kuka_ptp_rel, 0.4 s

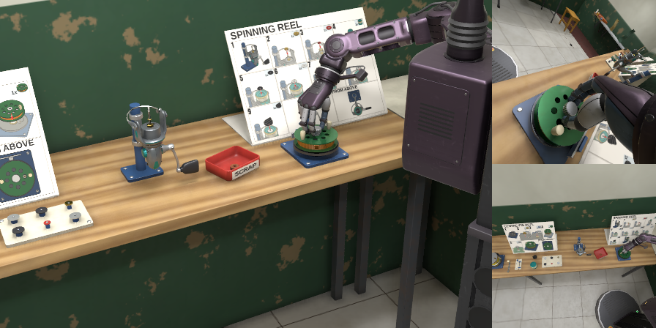R joints 89 51 -106 85 127 -55 -71, 497 -175 829, 0 0 -100, 3 100 0, 26, tips 13 20 104, 20 58 106, 5 58 105, -8 33 55, -18 32 50. Torso joints 588. Base. Camera -499 1139 1620, 60 -64 -48, -74 -68 -2

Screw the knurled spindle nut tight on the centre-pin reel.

PTP_REL {A1 1.77, A2 -11.42, A3 -4.77, A4 -15.95, A5 6.85, A6 -21.14, A7 -31.42}
GRIP(26.3)
